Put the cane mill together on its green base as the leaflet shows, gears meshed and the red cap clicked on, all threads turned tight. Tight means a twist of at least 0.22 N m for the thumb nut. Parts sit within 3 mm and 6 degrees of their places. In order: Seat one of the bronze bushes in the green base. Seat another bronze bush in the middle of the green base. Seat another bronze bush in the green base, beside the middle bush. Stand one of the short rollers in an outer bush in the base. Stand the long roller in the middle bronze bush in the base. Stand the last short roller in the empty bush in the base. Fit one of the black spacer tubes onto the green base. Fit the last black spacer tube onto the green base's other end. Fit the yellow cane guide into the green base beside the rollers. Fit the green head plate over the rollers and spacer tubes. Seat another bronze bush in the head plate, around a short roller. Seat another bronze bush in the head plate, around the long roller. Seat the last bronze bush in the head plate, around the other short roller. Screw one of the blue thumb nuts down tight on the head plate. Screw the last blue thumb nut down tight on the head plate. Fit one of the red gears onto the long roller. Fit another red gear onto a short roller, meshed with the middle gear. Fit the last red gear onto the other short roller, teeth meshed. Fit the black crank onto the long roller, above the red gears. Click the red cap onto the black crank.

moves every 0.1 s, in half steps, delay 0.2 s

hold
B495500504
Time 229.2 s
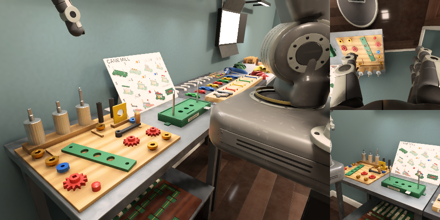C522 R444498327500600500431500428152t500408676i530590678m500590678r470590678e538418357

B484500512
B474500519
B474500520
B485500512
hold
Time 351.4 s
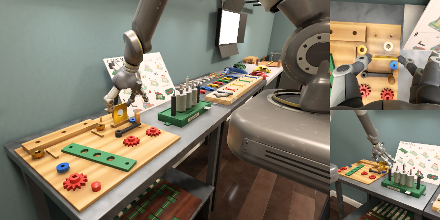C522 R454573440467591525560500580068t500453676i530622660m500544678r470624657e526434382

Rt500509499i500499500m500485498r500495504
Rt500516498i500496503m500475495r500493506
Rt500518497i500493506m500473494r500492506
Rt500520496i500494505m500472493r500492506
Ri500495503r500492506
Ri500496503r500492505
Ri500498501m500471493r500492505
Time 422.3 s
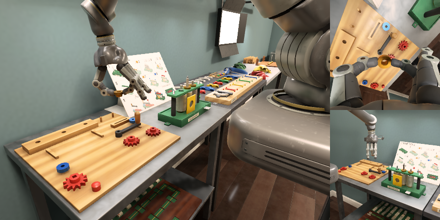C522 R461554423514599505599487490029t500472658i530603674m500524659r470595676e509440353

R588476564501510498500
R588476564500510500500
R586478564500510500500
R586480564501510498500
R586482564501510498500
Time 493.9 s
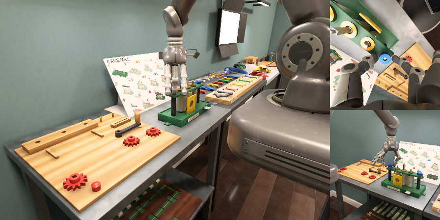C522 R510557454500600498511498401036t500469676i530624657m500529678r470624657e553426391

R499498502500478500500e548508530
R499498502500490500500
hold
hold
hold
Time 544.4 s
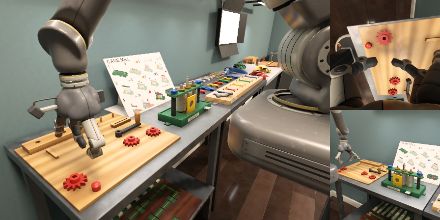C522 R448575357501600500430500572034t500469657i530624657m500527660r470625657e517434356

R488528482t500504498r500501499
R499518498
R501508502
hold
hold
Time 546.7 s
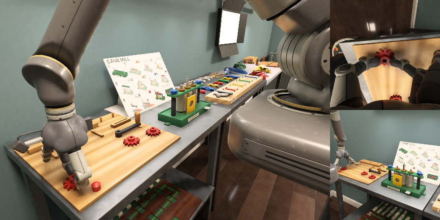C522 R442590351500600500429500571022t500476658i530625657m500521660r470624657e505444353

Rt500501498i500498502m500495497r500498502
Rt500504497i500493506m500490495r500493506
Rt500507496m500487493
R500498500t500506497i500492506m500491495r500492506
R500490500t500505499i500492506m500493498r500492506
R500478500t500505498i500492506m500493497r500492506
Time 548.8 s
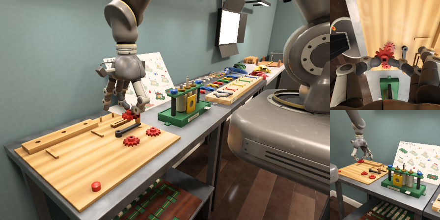C522 R474560398500600499426500567016t500478659i530596676m500517661r470595676e540423368

R558472589501496498500
R559472587
R561470588501498498500
R559470587500498500500
R558472589500498500500
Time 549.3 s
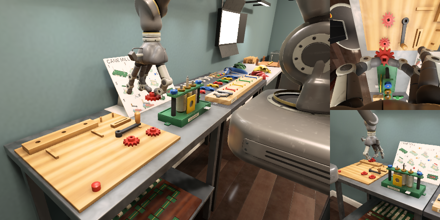C522 R489553420500600500424500565016t500478659i530595676m500517661r470594676e549420372

R559472587501496498500
R559472587
R561472588500498500500
R561474588500496500500
R559476587
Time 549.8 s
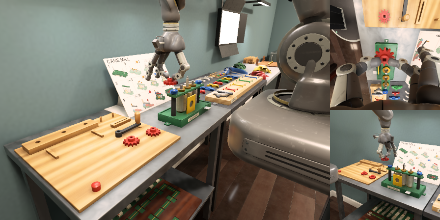C522 R508544447500600500422500562016t500478659i530595677m500517661r470594676e553421378

R557478585
R551486577
R543494562
R525506538
R510514515502498501500
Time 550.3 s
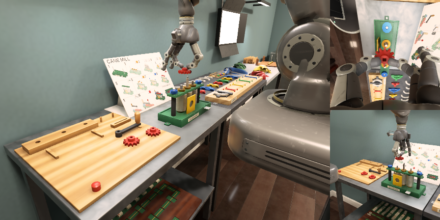C522 R522538469500600499421501561016t500478659i530595677m500517661r470594676e555425389

R501512502
R500506500
R500502500
R501502498
R501502498
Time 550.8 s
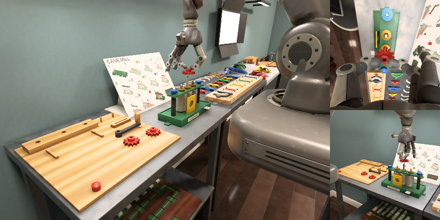C522 R527540476500600500420500560016t500478659i530595677m500517661r470594676e555427393

hold
hold
R497506503498502499500
R496512505496502501500
R497516503
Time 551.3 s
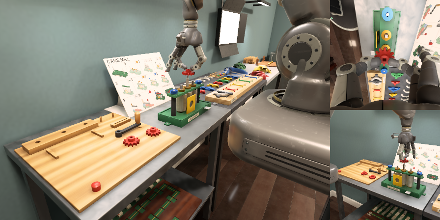C522 R527541476500600500420500560016t500478659i530595677m500517661r470594676e555427393

R500516500
R501514498
R500512500
R500512500
R500508500
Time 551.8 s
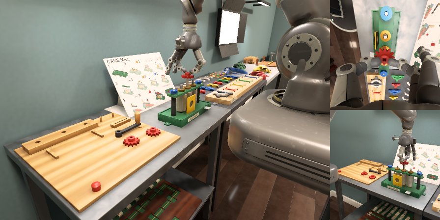C522 R527545476500600498421501561016t500478659i530595677m500517661r470594676e554429396

R500504500
hold
hold
hold
R500516500
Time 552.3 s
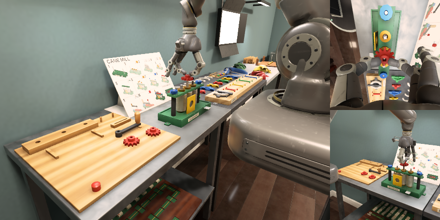C522 R527548477499600498421501561016t500478659i530595677m500517661r470594676e554429397

R500532500
R500538500
R500532500499498502500
R501522498
R500514500500500500500
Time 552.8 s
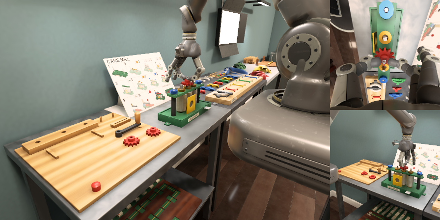C522 R527554477499600498421501561016t500478659i530595677m500517661r470594676e553431399

R500506500
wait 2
Rt500505498m500492497
Rt500501500m500499500
Rt500498500m500501500
Rt500497500m500503500
Rt500495500m500505500
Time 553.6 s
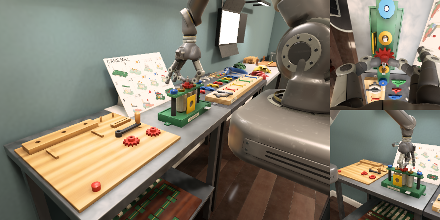C522 R527556477499600498420501560016t500478659i530595677m500517661r470594676e553432400

Rt500492500i500508496m500510500r500509496
Rt500491500i500517491r500519490
Rt500496500i500517490
Ri500516490m500502500r500516490
Rt500501500i500512491r500513490
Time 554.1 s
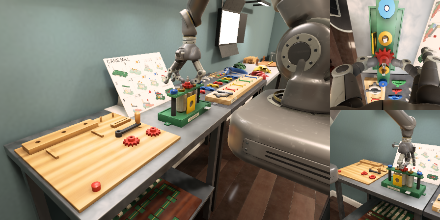C522 R527557476499600497420501560034t500470658i530606671m500527660r470606670e553432401

R500494500i500511491r500511491
R500484500i500507494
R500466500i500505496r500504497
R500444500
R488442484
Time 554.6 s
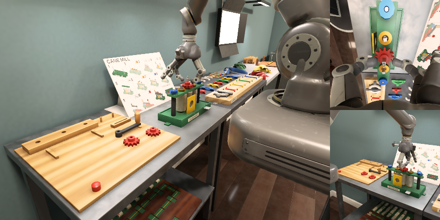C522 R527555477499600498420501560034t500470658i530623659m500528660r470623658e553432400

R469460456500498500500
R450486432500494500500
R441510421501490498500i500501499
R436526416501486498500
R437532414500484500500
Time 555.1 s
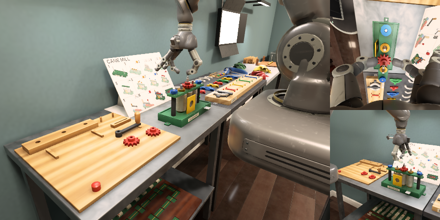C522 R519545466499600498419500558034t500470658i530624658m500528660r470625657e554426390

R439532414500486500500i500502498
R439532414500486500500
R439532414500484500500
R439532414500484500500
R438532416500486500500
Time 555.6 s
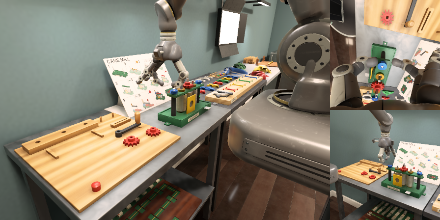C522 R501554442500600499411501546034t500470658i530623659m500528660r470625657e550423382

R438534416500486500500
R438536416500486500500
R440538417499486502500
R442544419499486502500
R444550424500486500500
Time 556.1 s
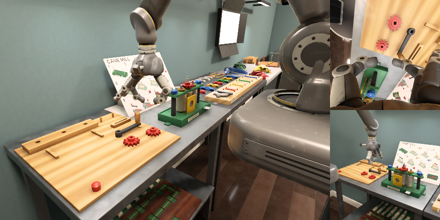C522 R484563419501600500406501533034t500470658i530623659m500528660r470625657e542425378

R451556437502488501500
R467558453
R482550474499498502500
R494536492
R500522500
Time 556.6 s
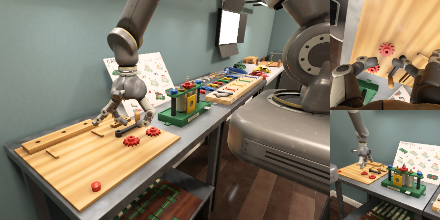C522 R472578401501600500403501524034t500470658i530623659m500528660r470625657e528431376

hold
hold
hold
hold
R498506501i500502498m500499499
R496516505t500501500i500503497m500499500
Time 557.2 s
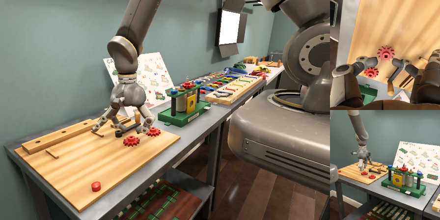C522 R471582401500600500403500524034t500470658i530623659m500528660r470625657e525433378

R496524505m500499500
R497528503
R498526499
R500520500
hold
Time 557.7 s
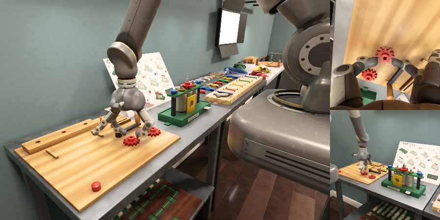C522 R471587402500600500403500524033t500471658i530622659m500527660r470625657e522436380

R500502500
hold
hold
Rt500505500i500502498m500495500
hold
Rm500495500
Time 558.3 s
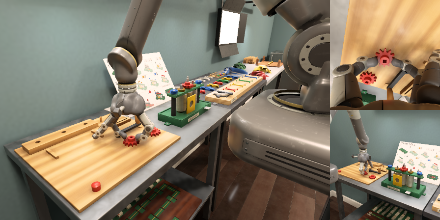C522 R470590402500600500403500524033t500471658i530622659m500527660r470625657e520438380

Rt500503500m500495500
Rt500503500m500495500
Rt500503500m500495500
Rt500499499m500499499
Rt500502498i500502498m500495497r500499501
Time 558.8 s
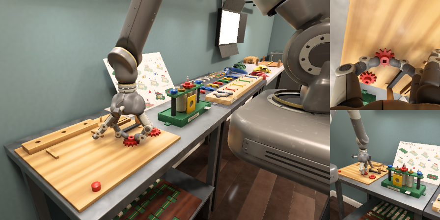C522 R470590402500600500403500524020t500476659i530621660m500520661r470625657e520438380

Rt500505496i500498501m500490494r500495504
Rt500508496i500494505m500487493r500492507
R500494500t500507497i500493506m500489495r500493506
R500484500t500506498m500491497r500492506
R503466505i500497502r500493505
R509444511t500508497i500498501m500489496r500495504
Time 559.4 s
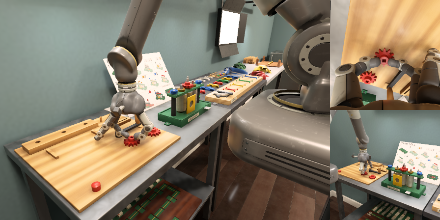C522 R470589402500600500403500524016t500477658i530614666m500517659r470618663e520438380

R522432527t500509496i500497502m500488494r500493504
R537428548i500495503m500487494r500494504
R550432566t500510495i500494504m500486492
R556440574500502500500i500495503r500494503
R559448577500504500500i500495503r500495503
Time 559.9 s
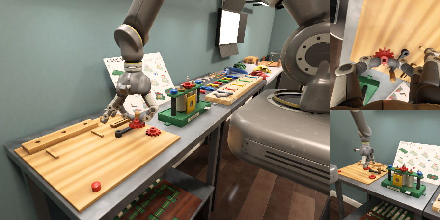C522 R476572410500600500403500524016t500478658i530608670m500517660r470607670e531430378

R559452579
R560454581499502498500i500497502m500485492r500496502
R562456582501504498500
R560456581
R561456579500502500500i500500499r500498501
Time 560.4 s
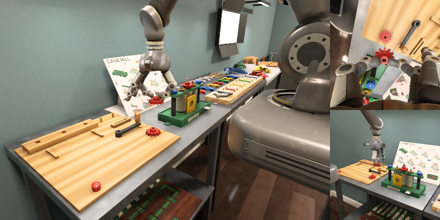C522 R491560429500600500403500526016t500478658i530603673m500517660r470602674e546424380

R561458579
R562456582501504498500i500500499r500498501
R561456579i500496502
R561458579i500494503
R562460582500502500500
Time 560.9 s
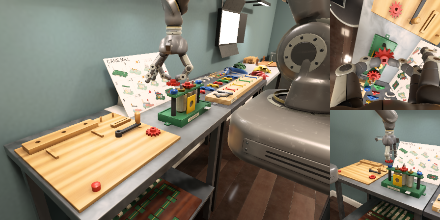C522 R510546454500600500404500528016t500478658i530601673m500517660r470598675e554423383

R564464584500504500500
R564476584
R564494584501502498500
R553518571
R537542548500502500500
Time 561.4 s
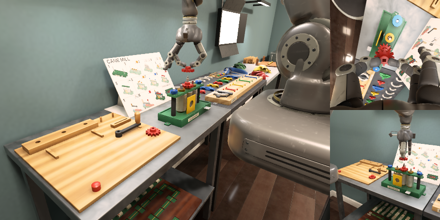C522 R528538477500600500405500530016t500478658i530596676m500517660r470597676e558426392

R518548524
R506538508
R501522498
R501510498
R500504500502500501500
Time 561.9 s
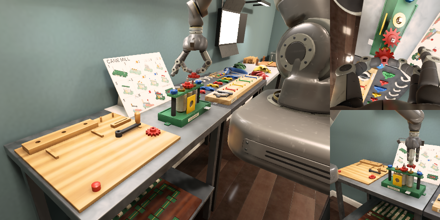C522 R535548486500600499405501531016t500478658i530596676m500517661r470597676e558432403

R498502499
R498502499
hold
hold
hold
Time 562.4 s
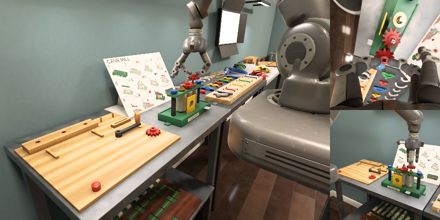C522 R535549486500600500405500531016t500478658i530596676m500517660r470597676e558432403

R498504499
R496508501
R496512501500502500500
R498512499
R501510498
R500508500
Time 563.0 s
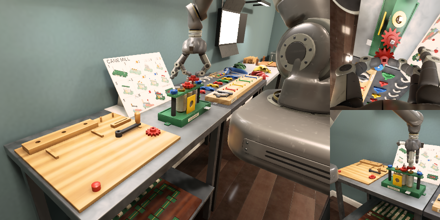C522 R534551486500600500405500532016t500478658i530596676m500517660r470597676e558433404

hold
hold
hold
hold
hold
R500500500500506500500
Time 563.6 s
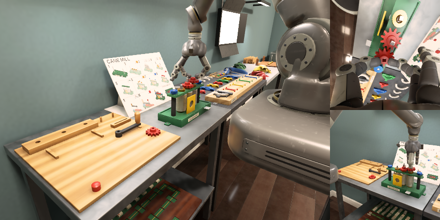C522 R534553486500600500405500532016t500478658i530596676m500517660r470597676e557434404

R500502500500512500500
R500506500
R501508498500504500500
R501514498
R501518498
